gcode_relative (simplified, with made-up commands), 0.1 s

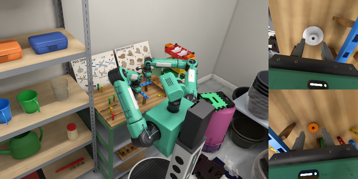R 575 -353 71, 1 0 -100, 91 -42 1, 48. L 479 -104 76, 1 -2 -100, 98 -19 2, 46. Base. Camera -418 921 1166, 53 -60 -60, -71 -70 7

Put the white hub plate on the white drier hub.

T2 G91 G1 X0.1 Y0.0 Z-10.0
